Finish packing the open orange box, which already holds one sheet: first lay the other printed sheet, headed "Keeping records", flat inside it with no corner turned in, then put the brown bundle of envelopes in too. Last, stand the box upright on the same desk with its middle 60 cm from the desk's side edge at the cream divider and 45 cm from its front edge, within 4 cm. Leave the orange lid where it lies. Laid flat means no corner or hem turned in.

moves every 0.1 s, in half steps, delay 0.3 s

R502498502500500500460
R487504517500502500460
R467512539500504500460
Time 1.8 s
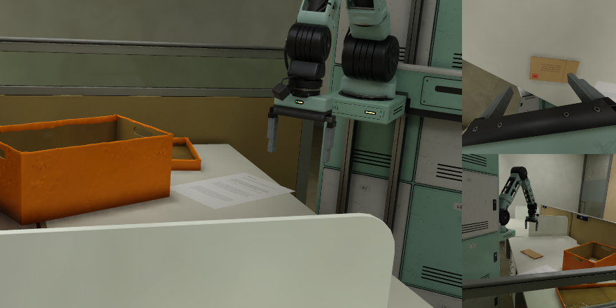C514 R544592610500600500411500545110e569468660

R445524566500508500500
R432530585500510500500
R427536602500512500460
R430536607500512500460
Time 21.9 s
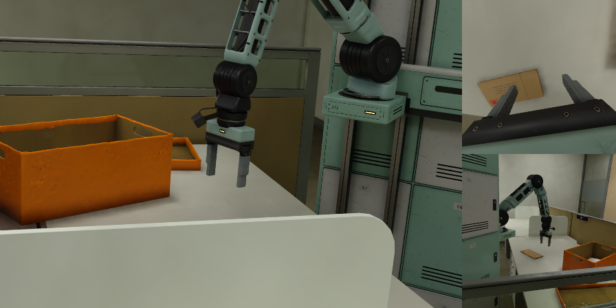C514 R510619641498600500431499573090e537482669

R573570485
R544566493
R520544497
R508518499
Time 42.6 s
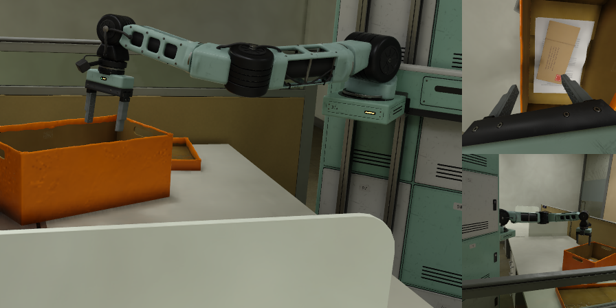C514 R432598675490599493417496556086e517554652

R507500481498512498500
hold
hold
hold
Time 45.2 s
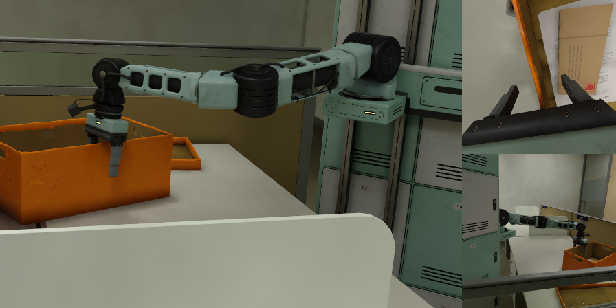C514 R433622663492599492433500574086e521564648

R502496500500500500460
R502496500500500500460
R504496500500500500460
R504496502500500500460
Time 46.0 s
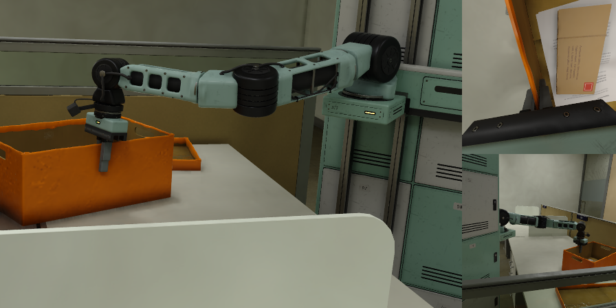C514 R433622663493599493433500574004e521564648

hold
R506484496
R511462487
R526446470500500500500e522486470
R542450449
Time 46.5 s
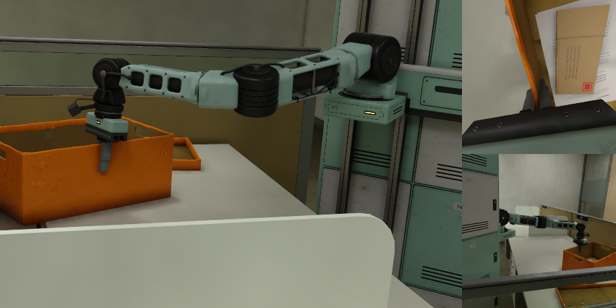C514 R433622663492599493433500574004e521564647

R559466425
R566480413
R570490411
R569496409e576512440
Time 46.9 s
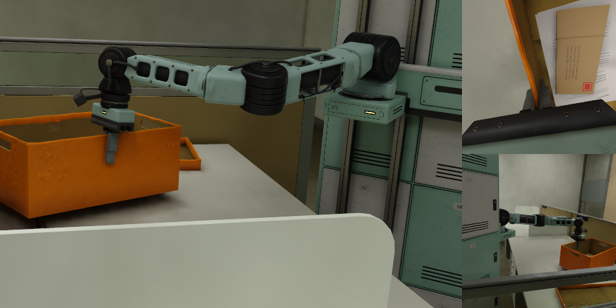C514 R439614655493599492433502574004e525562642

R572496411e576516446
R571496409
R571494409
R569494409
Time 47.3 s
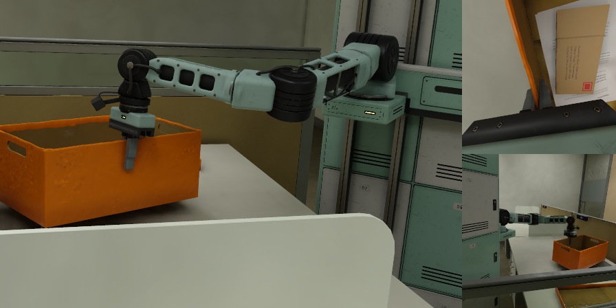C514 R453613637493599492433501574004e539562630

R569494409e574508467
R570496411e572508471
R572496411e570504473
R570494411e568500477
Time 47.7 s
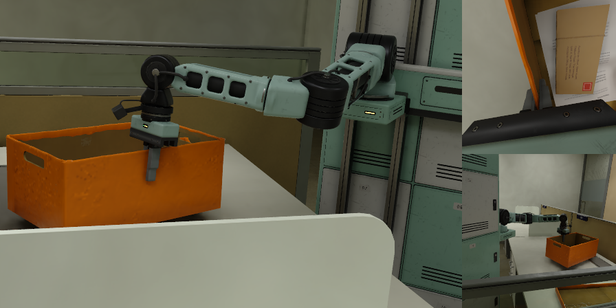C514 R467613619493599492433501574004e554562621

R569494409
R569496409
R566506417
R555522430
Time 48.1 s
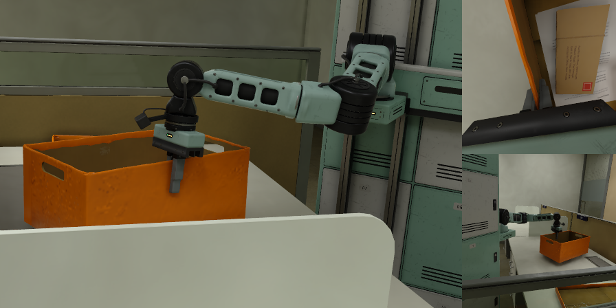C514 R481613600493599492433501575004e568563615

R541536451e528524498
R526544470e516532503
R513536487
hold
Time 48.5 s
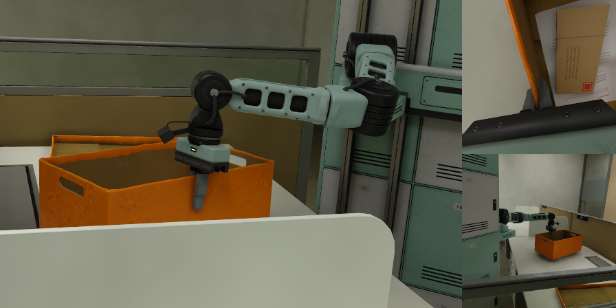C514 R493616584493599492433501574004e578563613

R502502500
hold
hold
hold
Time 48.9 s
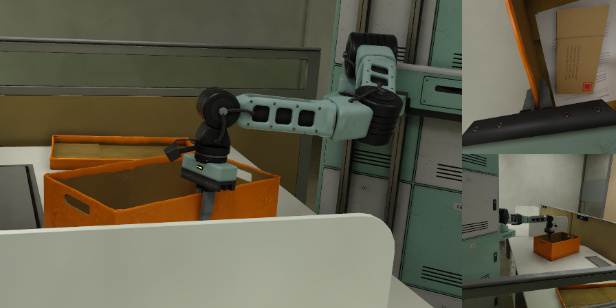C514 R496622581492599493433500574004e581568613

R500500502498500500540
R500500502498500500540
R500500502498500500540
R500500502498500500540
R500500502498500500540
R500500502498500500540
R500500502498500500540
R500500502498500500540
R502500500498500500540
R502498500500500500517
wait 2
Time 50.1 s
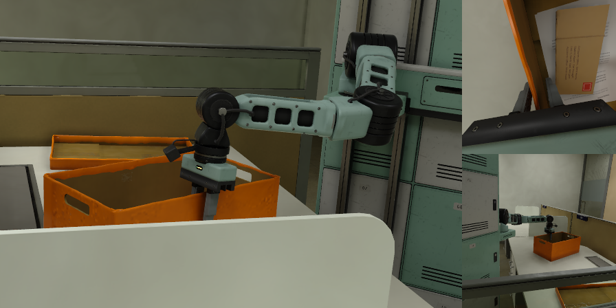C514 R495622582492599493433500574043e581568613

R502484502
R504464504
R506440506
R509422507
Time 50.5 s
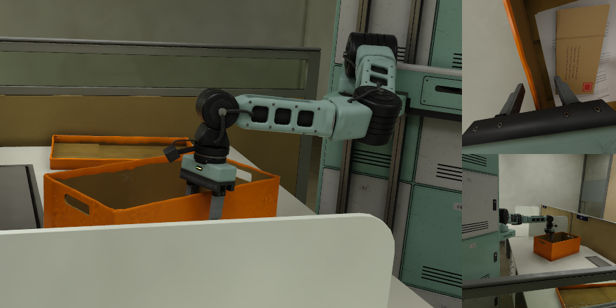C514 R495622581492599493433500574060e581568613

R509410507e508460493
R511404509e504458494
R519406519e512456493
R531412534e529444492
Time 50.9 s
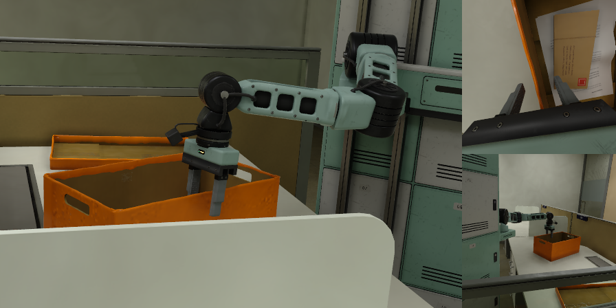C514 R496612582492599493433500574060e582562612

R539428545e546446493
R544448553e552454494
R542464551
R535474544e540464499
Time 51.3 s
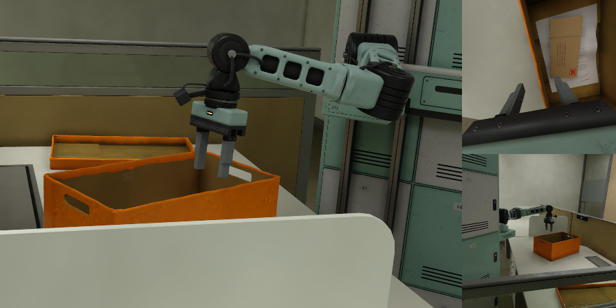C514 R501592587492599493433500574060e588550610

R524484530e530470502
R513492517
hold
hold
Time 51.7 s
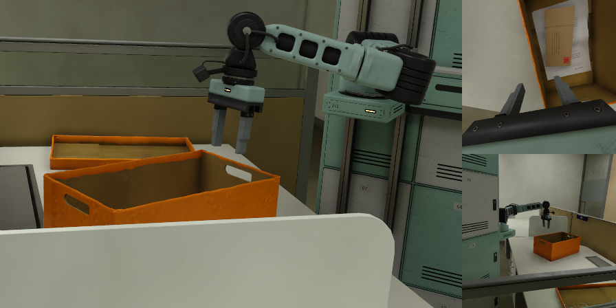C514 R507586595492599492433500574060e595545610

R502498500
hold
hold
hold
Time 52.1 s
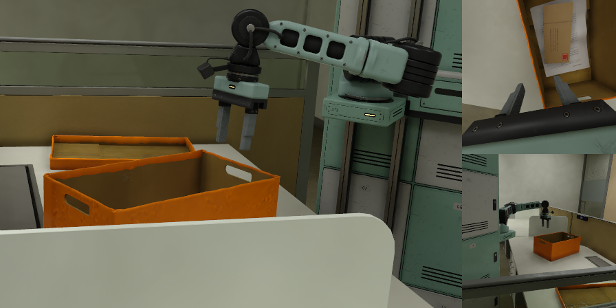C514 R509585597492599493433500574060e597542610

hold
hold
hold
hold
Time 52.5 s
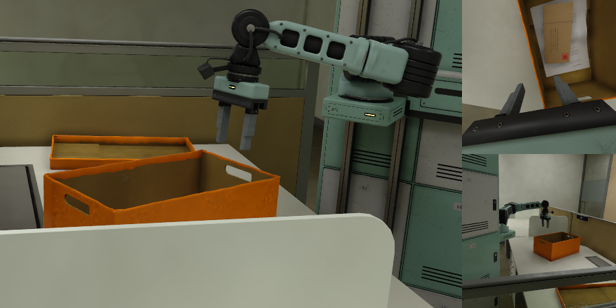C514 R509585597492599493433500574060e597542610

hold
hold
hold
hold
